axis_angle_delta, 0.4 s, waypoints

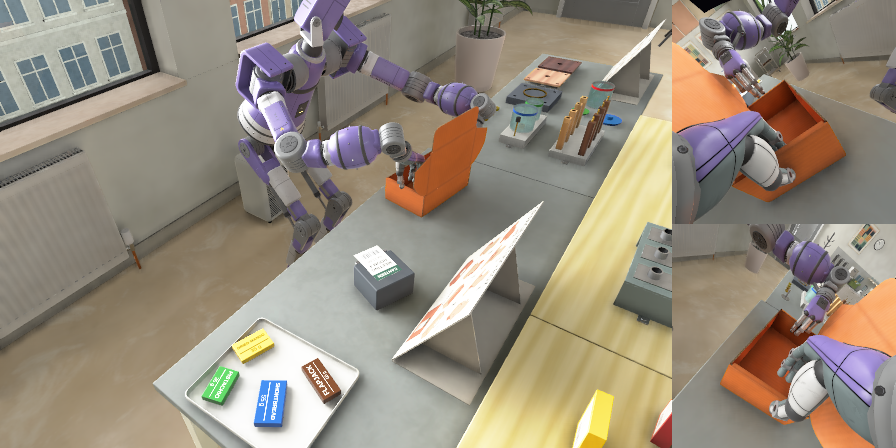R 577 -85 108, 0 0 -100, 8 100 0, 37, tips 15 21 124, 24 73 125, 6 73 125, -10 41 66. L 599 163 55, 0 -13 -99, 9 99 -12, 7, tips 15 -33 124, 24 -55 126, 6 -55 126, -10 -41 63. Base. Camera 1231 -1148 925, -53 58 -62, 76 65 -3

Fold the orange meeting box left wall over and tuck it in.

right position: 0.0 0.0 -3.6; gripper: 2.3; thumb: 0.0 0.7 0.0; index: 0.0 -0.6 0.0; middle: 0.0 -0.8 0.0; ring: 0.0 0.0 0.0
left position: -0.1 0.1 -0.4; rotation: 0.32 0.94 0.12 0.5; gripper: 0.3; thumb: 0.0 -0.3 0.0; index: 0.0 0.1 0.0; middle: 0.0 0.2 -0.1; ring: 0.0 0.0 0.1
base: 0.0 0.0 0.0
